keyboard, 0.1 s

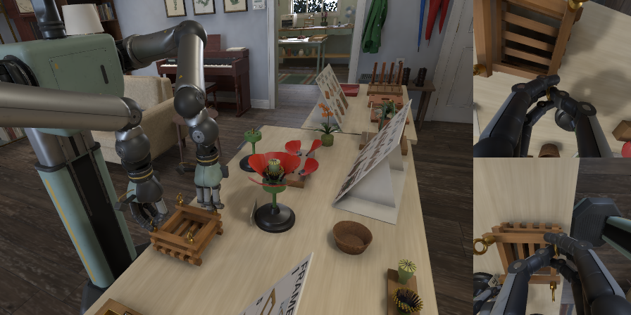R -263 498 579, 0 100 0, -94 0 33, 0, tips 0 -1 142, 23 -4 143, 0 12 146, -23 -6 142. L -104 500 644, 0 100 0, 25 0 97, 0, tips 0 1 142, 23 3 144, 0 -12 146, -23 3 144. Base. Camera 607, -3 48 88, 100 7 0

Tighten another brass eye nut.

R> s1 e12 L> d1 s1 e12
